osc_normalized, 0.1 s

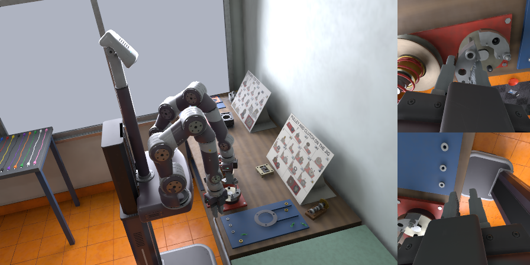R 230 -191 92, -1 0 -100, -92 -39 1, 21. L 344 -2 103, 1 0 -100, -35 -94 0, 31. Base. Camera 43 -1240 1188, 12 84 -53, 97 -21 -11

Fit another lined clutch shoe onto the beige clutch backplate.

[0.000, 0.000, 0.000, 0.000, 0.000, 0.000, 0.56, 0.000, 0.000, -0.018, 0.000, 0.000, 0.000, 1.00, 0.000, 0.000, 0.000]
